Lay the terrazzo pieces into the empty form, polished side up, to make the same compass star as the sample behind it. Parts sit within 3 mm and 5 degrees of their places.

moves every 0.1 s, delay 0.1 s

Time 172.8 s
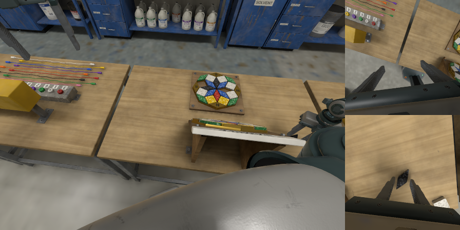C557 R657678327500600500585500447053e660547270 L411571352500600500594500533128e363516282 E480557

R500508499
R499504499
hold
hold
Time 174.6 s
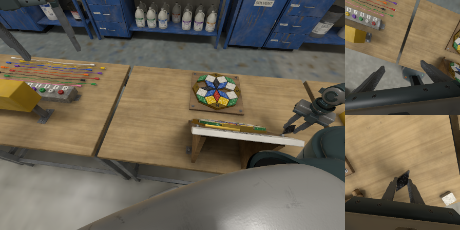C557 R647670338500600500577500436036e660548272 L410572352500600500594500533128e363516282 E480557

R448495556501513500500
R448497556501513500500
R448498556501513500500
R448498556501513500500
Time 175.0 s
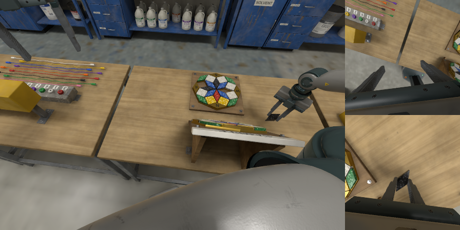C557 R633669353500600500569500427036e656552287 L411572352500600500594500533128e363516282 E480557

R447498556501513500500
R448498556501513500500
R447498556501513500500
R448498556500513500500
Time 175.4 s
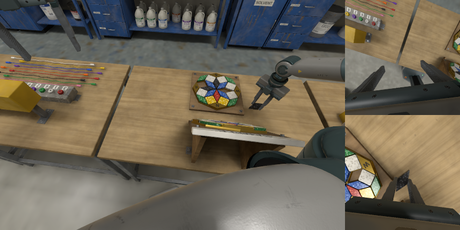C557 R616669373500600500556500417036e649557305 L411572351500600500594500533128e363516281 E480557

R447498556500513500500
R448498556500513500500e454513557
R448498555501514500500
R452500551501514500500
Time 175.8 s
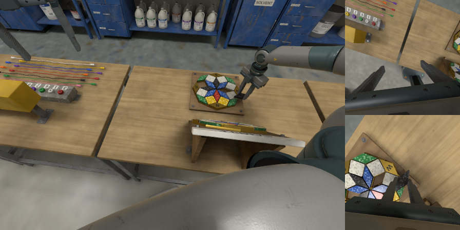C557 R600669392500600499543500410036e637562322 L411572351500600500594500533128e363516281 E480557

R458501545501513500500
R466505535501512500500
R475508525501511500500
R485507514
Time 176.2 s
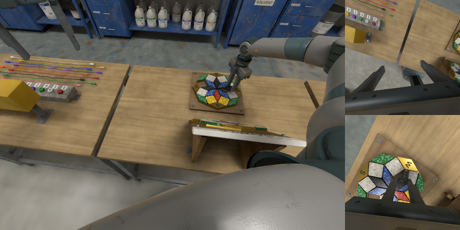C557 R588669405499600500532500405036e624565336 L411571351500600500594500533128e363515281 E480557

R492503507
hold
hold
hold
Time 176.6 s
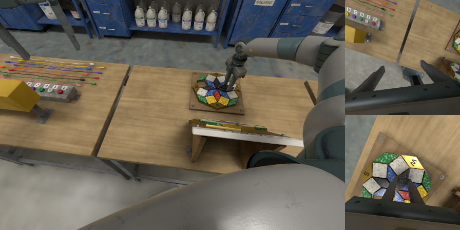C557 R584671409499600501525501403036e619567339 L411571351500600500594500533128e363515281 E480557

R500503499500501500500
R500508499
R500511499
R500511499
R499507499
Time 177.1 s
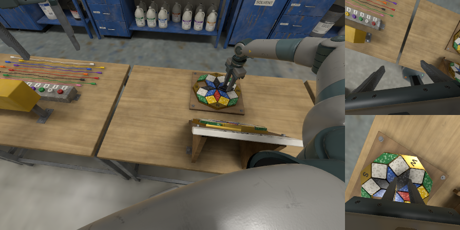C557 R585673409499600500525500403036e619568339 L411571351500600500594500533128e363515281 E480557

R499505498500500500510
R499502498500500500507
hold
hold
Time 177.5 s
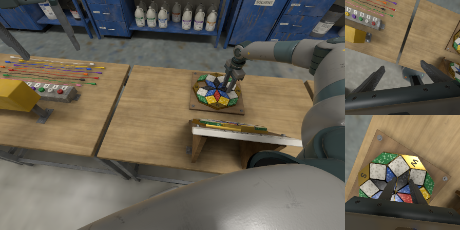C557 R585676409499600500525500403045e618569340 L411571351500600500594500533128e363515281 E480557

R499497499
R500490499
R500483498
R504479493
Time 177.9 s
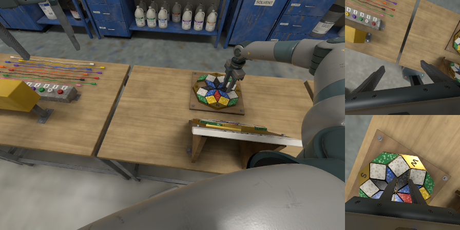C557 R585675409499600500525500403043e618569340 L411571351500600500594500533128e363515281 E480557

R509480486500501499527
R518484475
R527488464500501500500
R537492453500501500500e540486465
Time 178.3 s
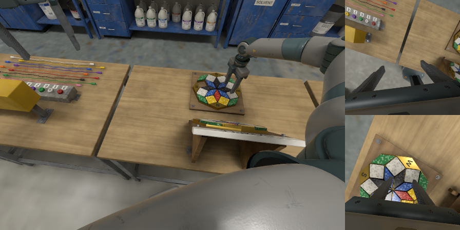C557 R588669405500600500524500403070e623566337 L411571351500600500594500533128e364515281 E480557

R543494445500502500500
R546496440
R547497438499502500500
R548499437
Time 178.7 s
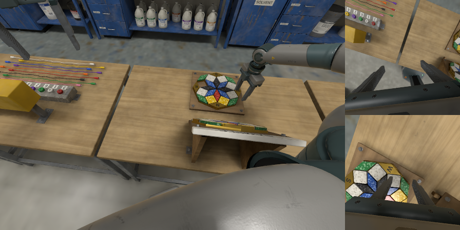C557 R601668388500600501522501403070e636561324 L411571351500600500594500533128e363515281 E480557

R548499438499502501500
R548499438
R548499438500502500500
R548499438
